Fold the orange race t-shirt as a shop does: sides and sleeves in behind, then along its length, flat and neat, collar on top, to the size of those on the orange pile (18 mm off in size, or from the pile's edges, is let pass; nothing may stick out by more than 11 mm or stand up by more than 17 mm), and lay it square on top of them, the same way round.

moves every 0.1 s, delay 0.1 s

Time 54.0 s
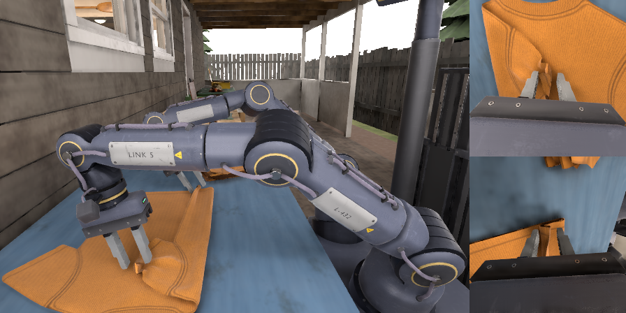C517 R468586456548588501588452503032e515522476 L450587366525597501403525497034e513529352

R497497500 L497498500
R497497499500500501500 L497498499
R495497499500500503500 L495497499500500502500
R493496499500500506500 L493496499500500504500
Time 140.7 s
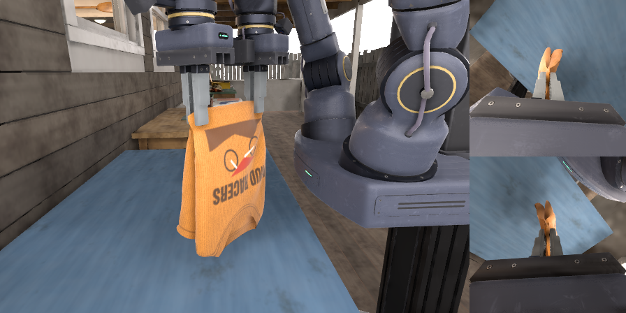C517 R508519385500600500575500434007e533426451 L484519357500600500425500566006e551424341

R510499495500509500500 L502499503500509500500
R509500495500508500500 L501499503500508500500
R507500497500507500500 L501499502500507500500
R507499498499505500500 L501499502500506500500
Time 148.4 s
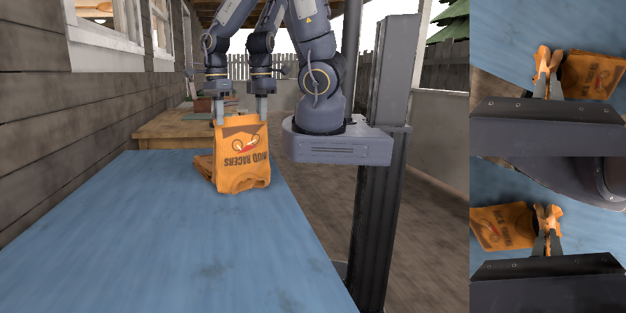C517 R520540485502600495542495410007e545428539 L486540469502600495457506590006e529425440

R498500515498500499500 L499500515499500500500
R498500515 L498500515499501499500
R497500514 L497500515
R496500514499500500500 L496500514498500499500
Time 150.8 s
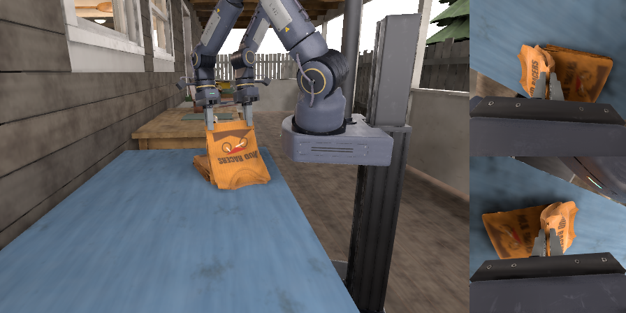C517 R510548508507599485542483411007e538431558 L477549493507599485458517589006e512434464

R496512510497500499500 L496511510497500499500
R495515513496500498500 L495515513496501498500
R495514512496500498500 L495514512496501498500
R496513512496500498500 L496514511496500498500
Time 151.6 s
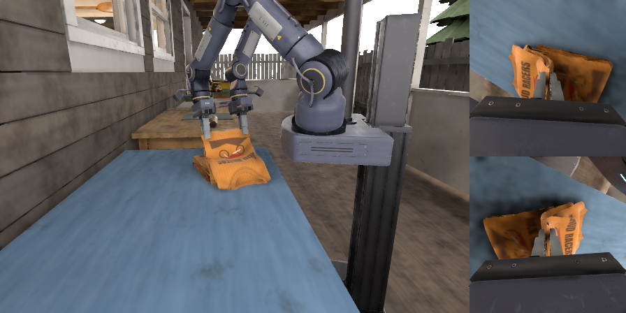C517 R506561519512596474540471413007e528440569 L472561503513596474460529587006e502446479

R495513511495500498500 L496513512496500498500
R495513511495500498500 L495513512496500498500
R495514512496500498500 L495514512495500498500
R495514513496500498500 L495514512495500498500
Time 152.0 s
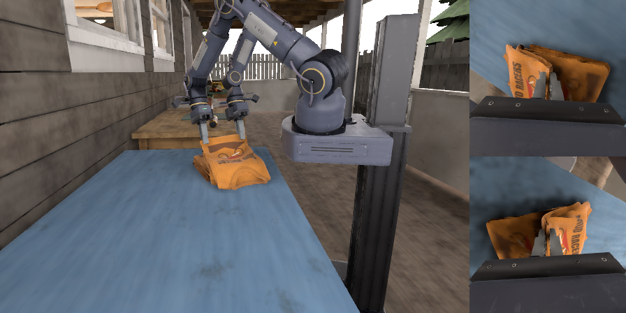C517 R504566523515594468540465415007e524447576 L470566507515594468460535585006e499454487

R495514513495500498500 L495514512496500498500
R496514512495500498500 L495513512496500498500
R495513512496500498500 L495513512496501498500
R496510510497500498500 L496511511496501499500
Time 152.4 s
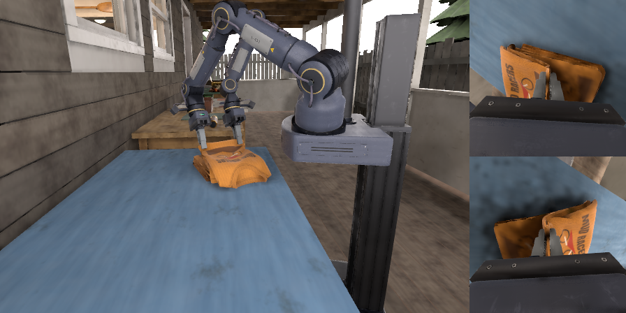C517 R502571528517591462539458418007e522454584 L468571513518591463461541582006e496463493

R496508509497500498500 L496509509497500499500
R497506507497500499500 L497506507497500499500
R498505506498500499500 L497504506498500499500
R499504505498501499500 L498503505498500499500
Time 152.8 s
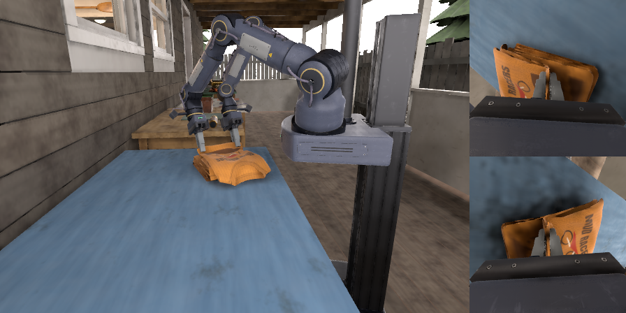C517 R500575532520589458538454420007e521459589 L466575516519589458462546580006e495470498

R498503505498500499500 L498503504
R498502505 L499502504499500499500
R499501503499500500500 L499501503
R500500501 L499500501499500500500
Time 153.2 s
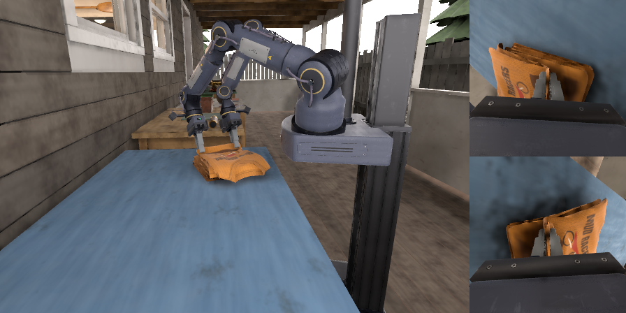C517 R499576534520588457537452420007e521461592 L465576518520588457463547580006e495473499

hold
L501500499
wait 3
R500500499
R500500498 L500499498
hold
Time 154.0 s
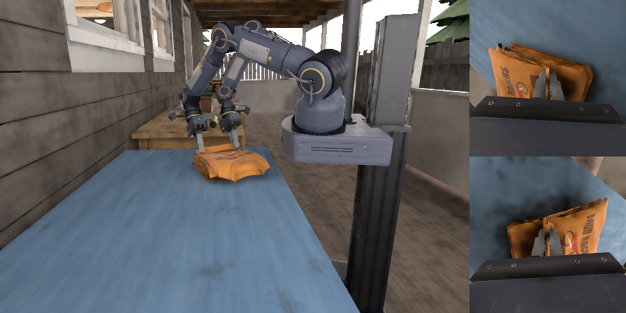C517 R499576534520588456537452420007e521461592 L465576518520588457463548579006e495474500

hold
hold
R500500501499500499500 L500500501
R498500503 L499500503499500500500
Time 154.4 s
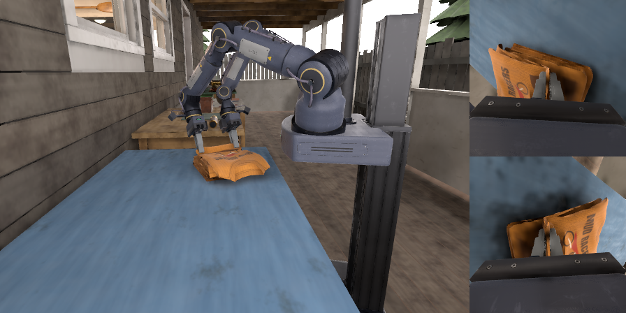C517 R499576534520588456537452421007e521462592 L465576518520588457463548579006e495474500

R497500504498500499500 L498500505498500499500
R498500504 L497500505
R498500505498500499500 L498500504499500499500
R498500505 L498500503498500499500
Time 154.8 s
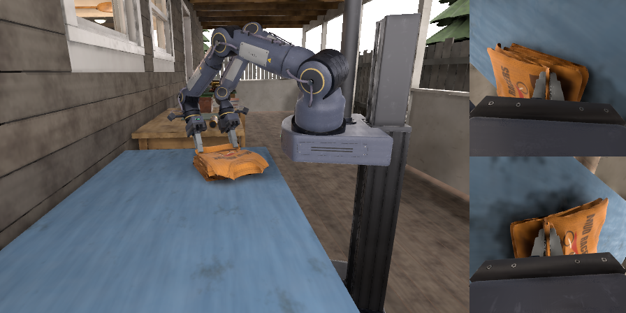C517 R498576536521586454537449422007e521464595 L464576520521587455463550578006e495478501

R498501504499500499500 L498500504
R498501503499500499500 L498501504
R499500502 L499500502499500500500
hold
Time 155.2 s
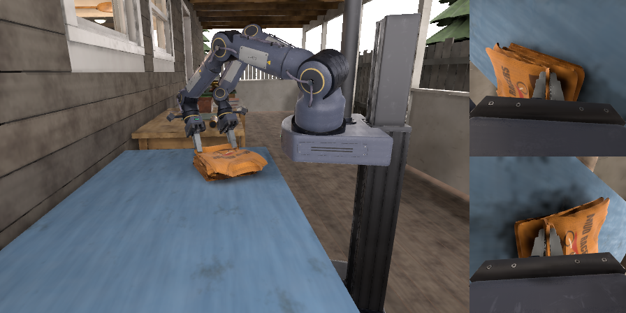C517 R497577538522585453536448423007e521465596 L463577522522586453464552577006e495481503

hold
hold
R500499500500500501505 L500499500501500500505
R499498501501500501511 L499498502501500500511
R499497502 L499497502502500501500
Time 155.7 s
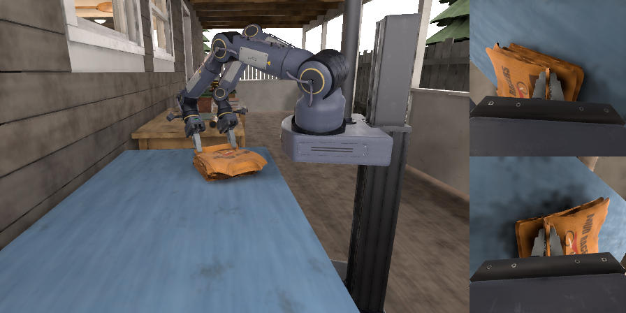C517 R496576538522586453536449422018e522465596 L462576523522586453464551578011e494481503

R499497502502500501508 L500497502502500501518
R500498503503500501500 L500497502502500501500
R500498502503500502507 L499498502503500502507
R499498503504500502500 L499498502504500502500
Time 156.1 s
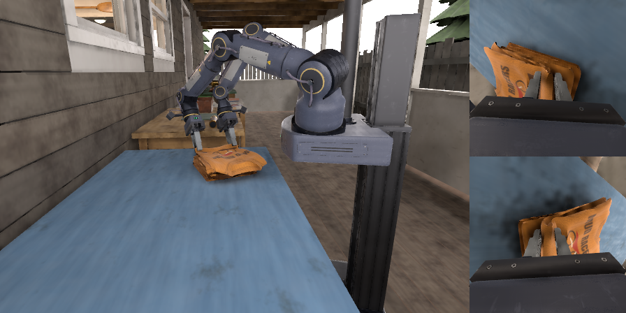C517 R496576540520588456537452421031e522462595 L462575524520588457462548580031e495479502

R499498503504500502508 L499498503504500502508
R499498502505500502500 L500498503505500502500
R500498503506500503509 L500497503506500503509
R500497503507500504500 L499497502507500504500
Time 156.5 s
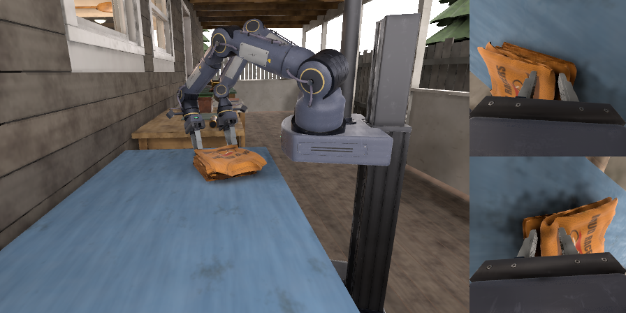C517 R495575541518591462539458418048e522459592 L461575525518591462461542582048e495475500

R499498502507500504511 L500498502507500504510
R500499501508500503500 L500499501508500504500e502487494
R500499500508500504511 L500499500508500504512
R502498498509500505500 L501498498509500504500
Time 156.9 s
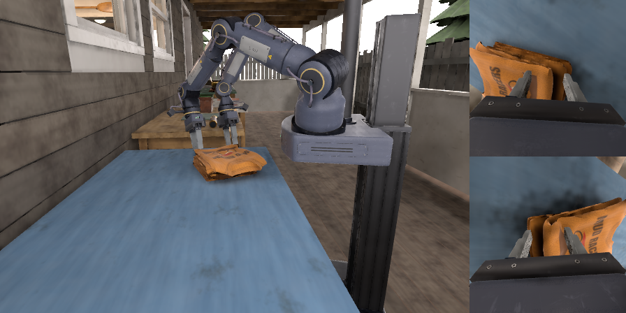C517 R495575542513595472540469414070e522454585 L461575526513595472460530586070e496469497

R503497496509500505510 L503497496509500504510
R503497494510500505500 L503497495509500505500
R503498495509500504508 L503497495509500505507
R503498496508500504500 L502498495508500504500
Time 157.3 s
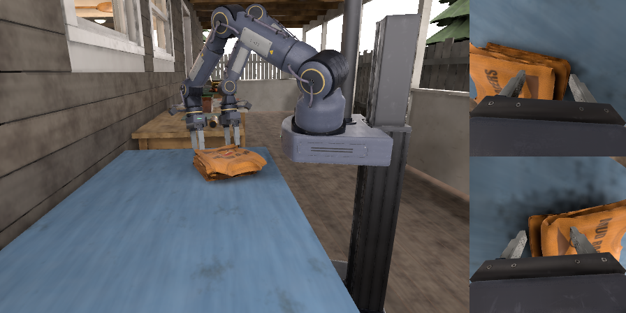C517 R496574540507599485542483411088e522448573 L462574525507599485458517589087e496462491

R502498497507500503507 L502498496508500503507
R502499496507500503500 L502499497507500503500
R502500497507500503505 L503499497507500504506
R502501497506500503500 L503500497506500503500
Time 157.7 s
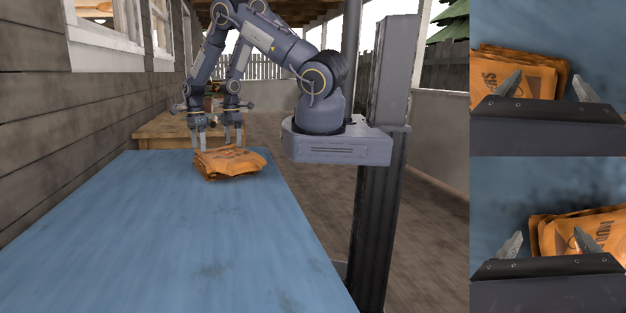C517 R496574539502600496542495409100e522444562 L463574523501600496458504590100e496457486

R502501497505500503500 L502500497505500503500
R502500498504500502500
hold
L501500500
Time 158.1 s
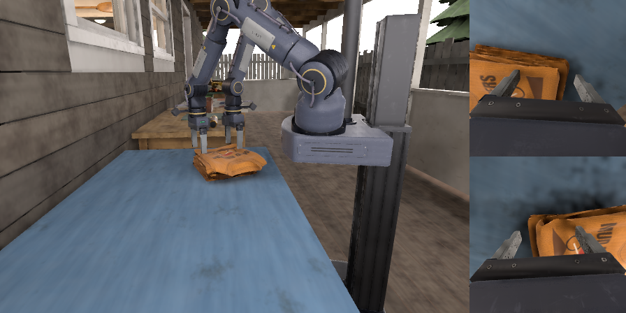C517 R497574538500600500542500409100e523443555 L463574522500600500458500591100e496455484

hold
hold
hold
R501502499 L501502499
R501504499 L502504499
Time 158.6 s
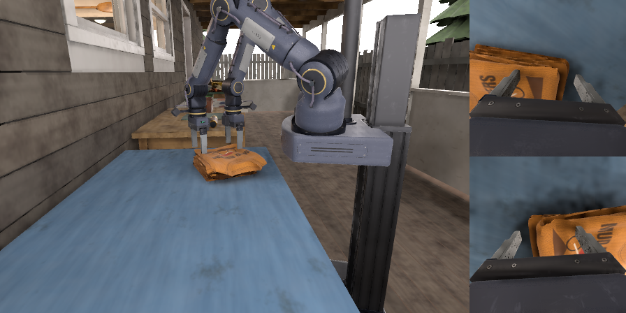C517 R497574538500600500542500409100e522443555 L463574522500600500458500591100e496456484

R501505499 L502505499
R501505499 L503505500
R502506500 L503505500
R502505500 L503505500
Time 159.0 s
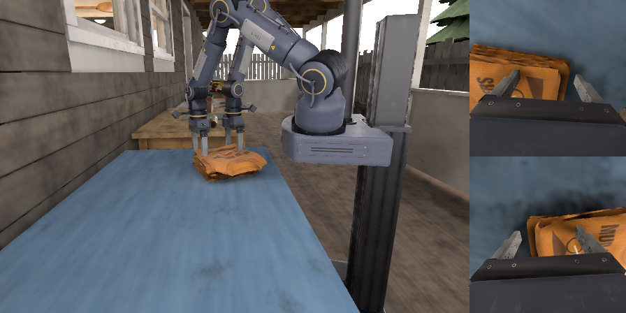C517 R497577538500600500542500409100e521445554 L464577522500600500458500591100e496457485

R502505500 L502505500
R501505499 L502505500
R501506499 L502506500
R502505499 L503505499
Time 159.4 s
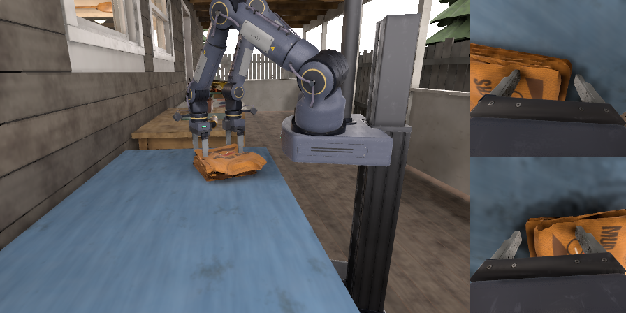C517 R497579538500600500542500409100e519447553 L464579522500600499458500591100e495458486

R502503500 L502503499
L502502500501500500500
hold
R501502500
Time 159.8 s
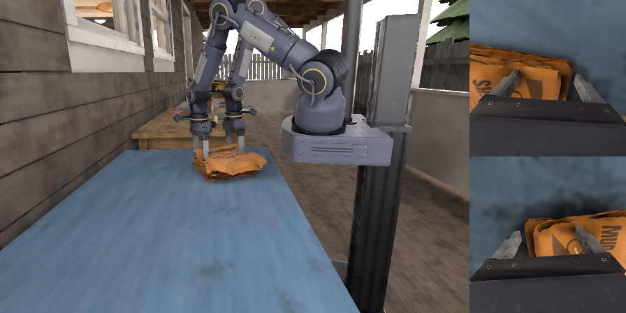C517 R497579538500600499542499409100e519447553 L464579522500600499458501591100e495459486

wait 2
R501500501 L501500500
L501500501
R500501502 L501500502
R500501503 L500500503
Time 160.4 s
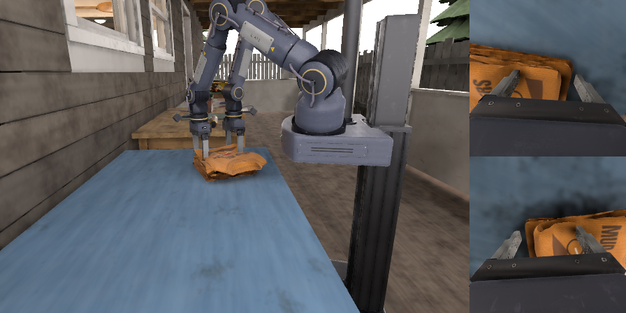C517 R497579538500600499542499409100e519447554 L464579523500600499458501591100e495459486

R499501504 L500500504
R499501505 L499500505
R498501506 L498500506
R498500507 L498500506
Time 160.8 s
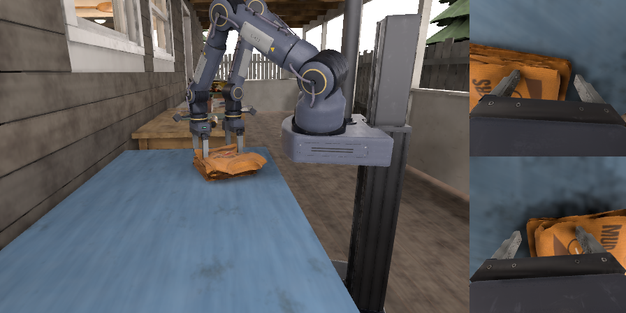C517 R497579539500600499542499409100e519447555 L464579524500600499458501591101e495459487

R498500507 L498500507
R498501506 L498500506
hold
hold
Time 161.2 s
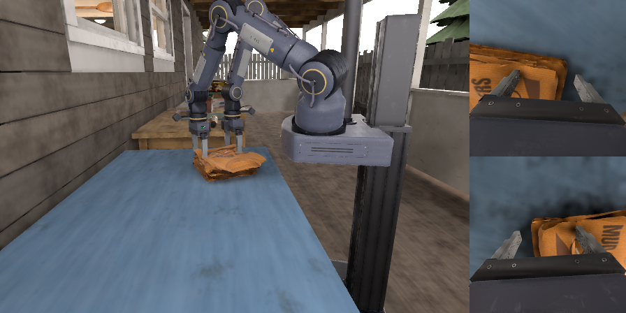C517 R496579541500600499542499409100e519447557 L463579526500600499457501591101e495460487

hold
hold
R500500503 L500500503
R499500504 L499500504
R498501505 L498501505
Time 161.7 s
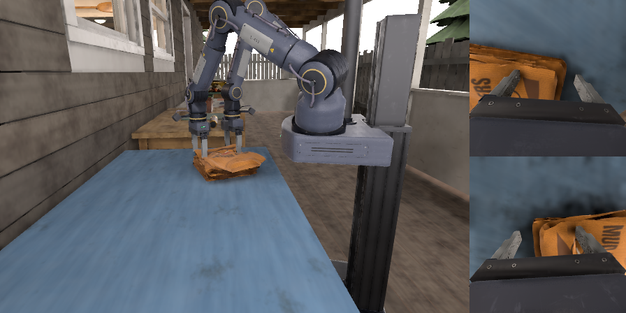C517 R496579542500600499542499409100e519447557 L463579526500600499457501591101e495461488

R498501505 L498500505
R498500505 L498500506
R498500505 L498500506
R499501505 L498500505
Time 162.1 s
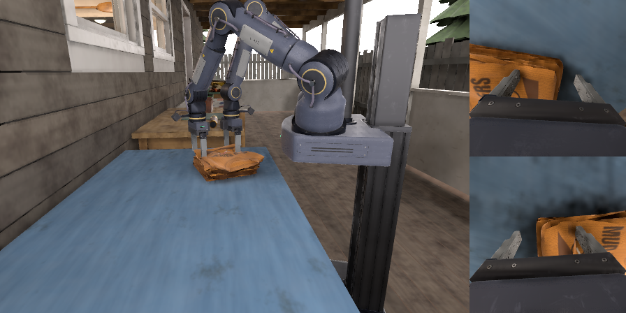C517 R495579543500600499542499409100e519447559 L462579528500600499457501590101e495461489

R499501505 L498500505
R498500506 L498500506
R498500506 L499501506
R499501505 L499501505
